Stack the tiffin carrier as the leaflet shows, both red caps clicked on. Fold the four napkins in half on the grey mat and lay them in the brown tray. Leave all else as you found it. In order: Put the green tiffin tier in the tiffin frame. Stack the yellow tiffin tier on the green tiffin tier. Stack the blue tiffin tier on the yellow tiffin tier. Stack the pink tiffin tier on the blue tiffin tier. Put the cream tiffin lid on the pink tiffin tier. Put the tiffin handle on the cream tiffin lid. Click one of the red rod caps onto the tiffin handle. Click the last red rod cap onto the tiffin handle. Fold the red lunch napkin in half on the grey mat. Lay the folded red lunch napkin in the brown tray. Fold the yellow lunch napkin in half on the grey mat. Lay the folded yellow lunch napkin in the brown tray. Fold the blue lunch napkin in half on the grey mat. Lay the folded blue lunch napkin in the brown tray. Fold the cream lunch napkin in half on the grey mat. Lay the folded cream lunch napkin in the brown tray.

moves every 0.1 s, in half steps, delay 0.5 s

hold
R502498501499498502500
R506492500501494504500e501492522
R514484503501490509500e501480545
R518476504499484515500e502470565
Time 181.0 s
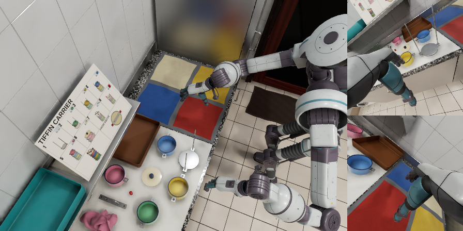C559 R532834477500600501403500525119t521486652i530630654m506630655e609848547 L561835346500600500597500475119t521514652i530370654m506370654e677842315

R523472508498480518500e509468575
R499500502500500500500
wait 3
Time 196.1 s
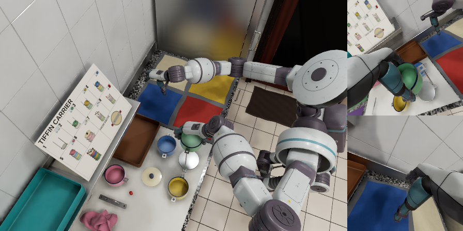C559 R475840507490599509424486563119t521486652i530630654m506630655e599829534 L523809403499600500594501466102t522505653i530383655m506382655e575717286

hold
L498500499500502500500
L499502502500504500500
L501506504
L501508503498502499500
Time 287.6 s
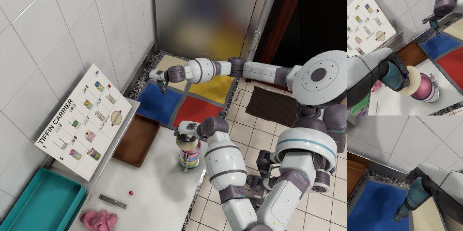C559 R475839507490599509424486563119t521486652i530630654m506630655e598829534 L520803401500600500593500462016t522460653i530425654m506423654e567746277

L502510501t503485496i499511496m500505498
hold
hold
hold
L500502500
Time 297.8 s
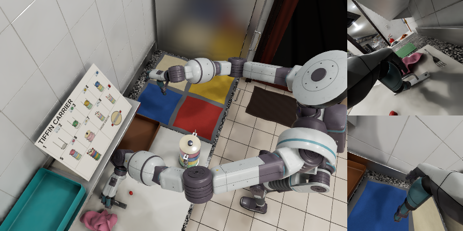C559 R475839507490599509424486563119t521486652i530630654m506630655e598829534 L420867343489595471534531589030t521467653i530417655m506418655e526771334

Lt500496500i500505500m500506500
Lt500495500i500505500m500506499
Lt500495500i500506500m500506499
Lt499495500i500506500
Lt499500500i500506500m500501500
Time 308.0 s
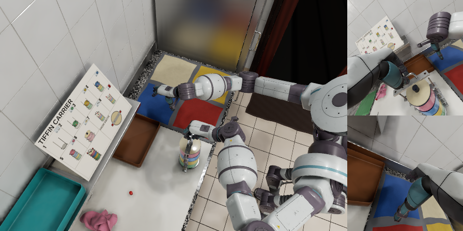C559 R487839479490599509424486564119t521486652i530630654m506630655e611829505 L523801403471595511589531466001t522454653i530433654m506434654e563730275

L500504500499506496500
L500504500499506496500
L500502500499506496500
L500502500
hold
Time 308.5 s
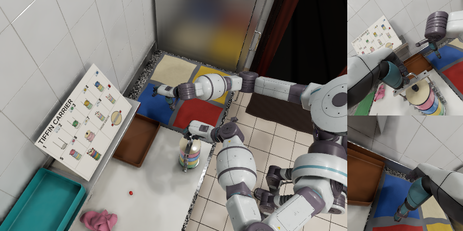C559 R487839479490599509424486564119t521486652i530630654m506630655e611829505 L523802403474596511588528463001t522454653i530433654m506434654e563730274

hold
hold
L500500500498500499500
L500504500
L500506500
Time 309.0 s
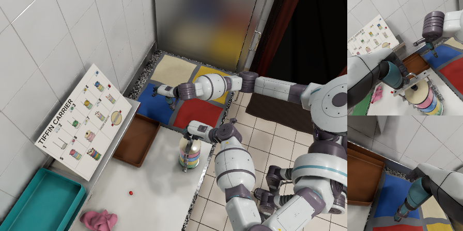C559 R487840479490599509424486564119t521486652i530630654m506630655e611829505 L523803403478597512587525458001t522454653i530433654m506434654e564731272

L500508500
L500506500
L500506500
L500506500
L500506500
L500508500
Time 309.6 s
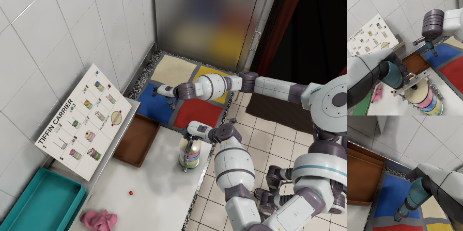C559 R487840479490599509424486564119t521486652i530630654m506630655e611829505 L523804403478597511587524458001t522454653i530433654m506434654e564731272

L500508500
L502508501
L502506501
L500506500
L500506500
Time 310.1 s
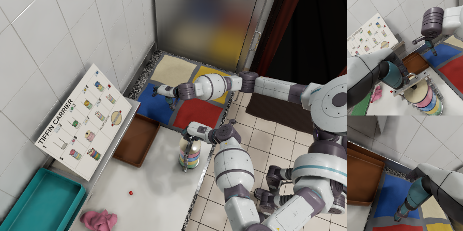C559 R487839479490599509424486564119t521486652i530630654m506630655e611829505 L523806403478597511587524458001t522454653i530433654m506434654e563732273

L500506500
L500506500
L500506500
L500506500
L500508500
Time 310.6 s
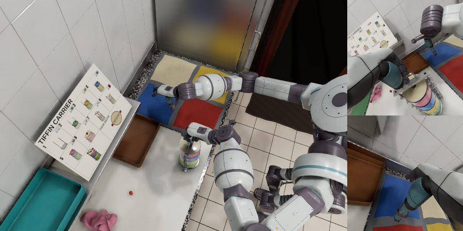C559 R487839479490599509424486564119t521486652i530630654m506630655e611829505 L523808403478597511587524458001t522454653i530433654m506434654e562732273

L500508500t503485494i500511495m500502499
L500508500
L500508500t500506502i500497501m500495503
Lt501497500i499502500m500498502
Lt502489496i499508497m500501500
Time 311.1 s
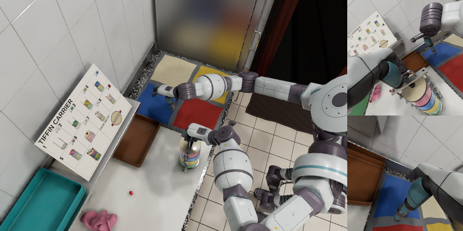C559 R487839479490599509424486564119t521486652i530630654m506630655e611829505 L523810403478597511587524458000t521448651i530436653m506439651e562733273

Lt503482493i499512495m500505498
hold
Lt502483494i500512495m501504498
Lt502489496i500508497m500500499
Lt501500501i500501500m500495501
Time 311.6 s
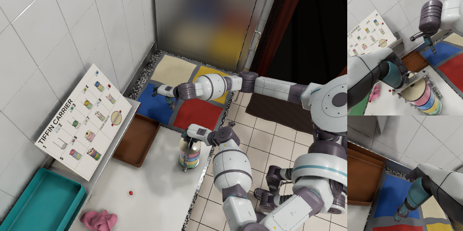C559 R487840479490599509424486564119t521486652i530630654m506630655e611829505 L523811403478597511587524458000t521450652i530434654m506437653e561734274

L500500500t500508502i499495501m499492502
Lt500511502i500492501m500489502
Lt500513501i500489500m500488501
Lt500513500i500488500m500488500
Lt500513500i500488500m500488500
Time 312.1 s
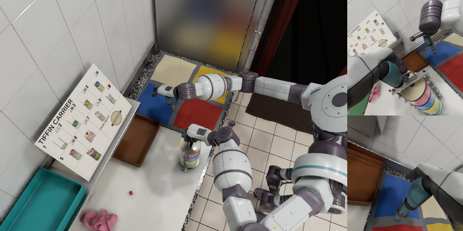C559 R487839479490599509424486564119t521486652i530630654m506630655e611829505 L523811403478597511588524458000t521448651i530435654m506438652e561734274

Lt500513500i500488500m500488500
Lt500508500
Lt500504500
Lt500500501
Lt500499500
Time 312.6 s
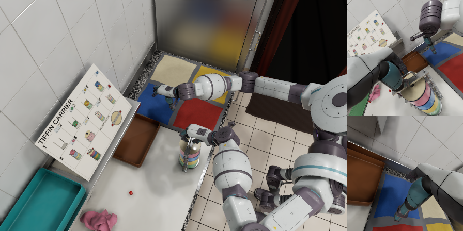C559 R487839479490599509424486564119t521486652i530630654m506630655e611829505 L523811403478597511587524458021t521463653i530422654m506422654e561734274

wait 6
L503490499
L508476496
L510458495
L510450491499498497500
L491452478e522496474
L468464465499498497500
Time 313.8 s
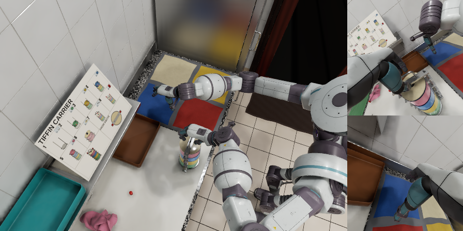C559 R487839479490599509424486564119t521486652i530630654m506630655e611829505 L523811403478597511587524458039t521472653i530412654m506412654e561734274

L449484452499500496500
L438496448498498495500
L436502447498498495500
L435502449498498495500
L438502448498498495500
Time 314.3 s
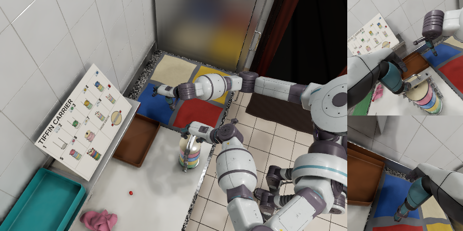C559 R487839480490599509424486563119t521486652i530630654m506630655e611829505 L524802401479597510588524459039t521472653i530412654m506412654e565731270

L436502447497498497500e512528472
L436504447497498497500
L436504447498498495500
L436502447
L438502448499498497500
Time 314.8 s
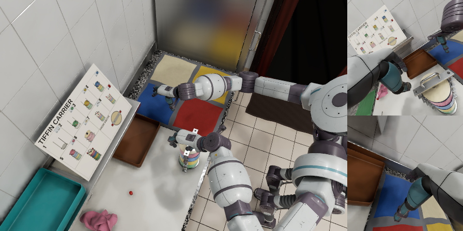C559 R487840479490599509424486563119t521486652i530630654m506630655e611829505 L510800388483598509589519459039t521472653i530412654m506412654e571736260

L438502448497498497500
L436504447498498495500
L435508451498498495500
L434516453498498495500e493512502
L436526458497498497500
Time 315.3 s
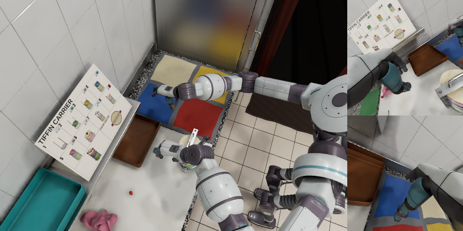C559 R487839479490599509424486563119t521486652i530630654m506630655e611829505 L494801374487599506591514460039t521472653i530412654m506412654e574742255

L439538463497498497500
L442548473497500497500
L448558479499500497500
L453566488499500497500
L457570495499500497500
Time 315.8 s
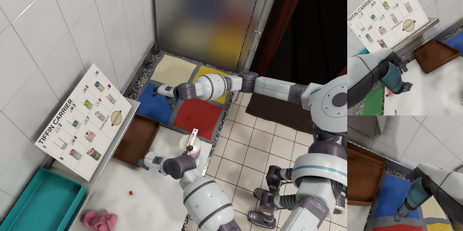C559 R487839479490599509424486564119t521486652i530630654m506630655e611829505 L478803361491600504592510461039t521472653i530412654m506412654e574744254

L460572500499500497500
L464574500499498497500e472518526
L464574500
L464574500499500497500
L462574499
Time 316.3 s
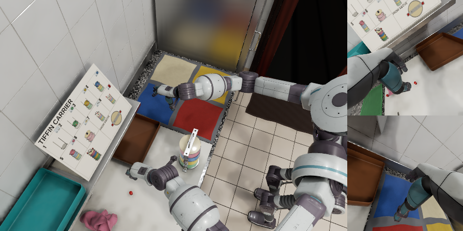C559 R487840479490599509424486564119t521486652i530630654m506630655e611829505 L464816354495600502592505461039t521472653i530412654m506412654e568746258

L462572499499500497500
L464574500499500497500
L466574501499500497500
L475578499
L481578500
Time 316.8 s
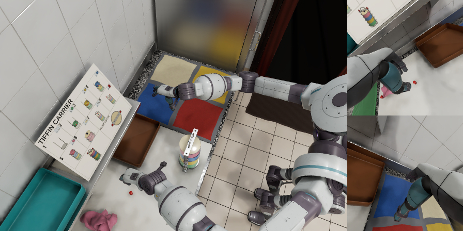C559 R487839479490599509424486564119t521486652i530630654m506630655e611829505 L455834354498600501592502462039t521472653i530412654m506412654e560750266

L490572499e483532517
L496562499e485530512
L500548500
L501532503
L502518501
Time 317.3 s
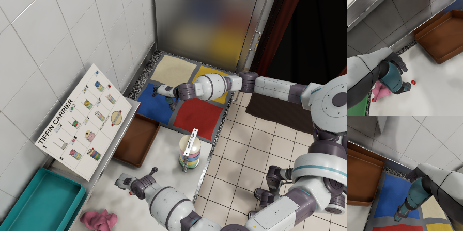C559 R487840480490599509424486564119t521486652i530630654m506630655e611829505 L446853354501600500592499461039t521472653i530412654m506412654e552755276

hold
hold
hold
L498502499
L496506501
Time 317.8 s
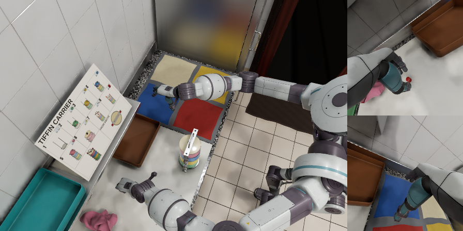C559 R487839479490599509424486564119t521486652i530630654m506630655e611829505 L445868354501600500592499461039t521472653i530412654m506412654e549762279

L496510501
L497512501
L498512499
L500512500
L501510498
L500510500
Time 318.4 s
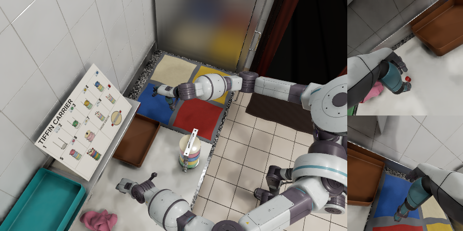C559 R487839479490599509424486564119t521486652i530630654m506630655e611829505 L445869354501600500592500461039t521472653i530412654m506412654e549762280

L500510500
L500510500
L500508500
L500506500
L502506501
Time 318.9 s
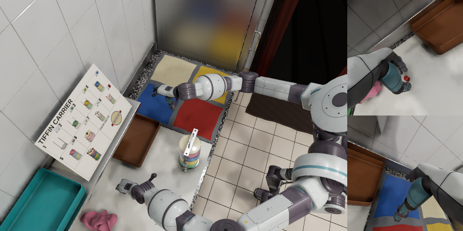C559 R487839479490599509424486564119t521486652i530630654m506630655e611829505 L445872354501600500592499461039t521472653i530412654m506412654e548763281

hold
hold
hold
Lt500498500i500501500m500502500
Lt500496500i500504500m500504500
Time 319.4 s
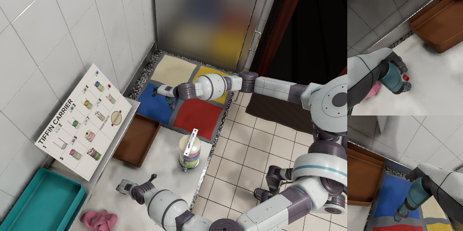C559 R487839479490599509424486564119t521486652i530630654m506630655e611829505 L444874354501600500592499461039t521472653i530412654m506412654e548764281

Lm500504500
Lt500496500i500504500m500504500
Lt500497500i500504500m500504500
Lt500497500m500504500
Lt500497500i500504500m500504500
Lt500497500i500504500m500504500
Lt500497500m500504500
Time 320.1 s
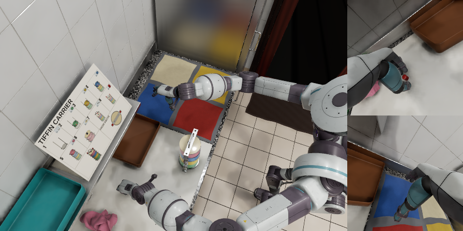C559 R487839479490599509424486564119t521486652i530630654m506630655e611829505 L445875354501600500592500461033t521469653i530415654m506415654e548764282

Lt500496500i500504500m500504500
Lt500496500i500504500m500505500
Lt500496500i500504500m500505500
Lt500496500i500504500m500505500
Lt500496500i500504500m500505500
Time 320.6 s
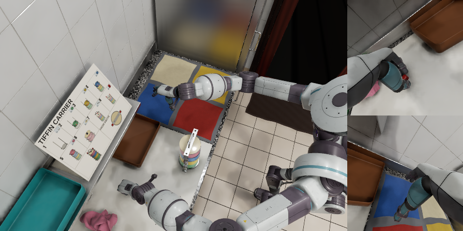C559 R487839479490599509424486564119t521486652i530630654m506630655e611829505 L445875354501600500592500461023t522465653i530420654m506421654e548764282

Lt500501500i500504500m500505500
Lt500498500i500501500m500501500
Lt500491497i500504498m500502498
Lt501482495i500508497m500503498
Lt501481493i500510496m500505497
